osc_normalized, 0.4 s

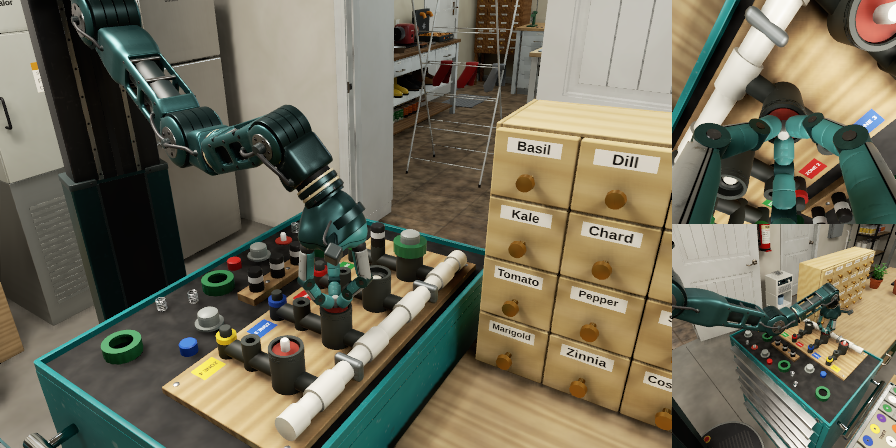R 692 62 78, -1 1 -100, -91 -40 1, 6, tips 0 -12 152, 9 5 152, -10 6 152. Base. Camera 1226 -330 504, -73 54 -42, 61 79 -4

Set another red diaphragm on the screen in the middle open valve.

[0.001, -0.001, -0.016, 0.000, 0.000, 0.000, 1.00, 0.000, 0.000, 0.000, 0.000, 0.000, 0.000, 0.000, 0.000, 0.000, 0.000, 0.000, 0.000]
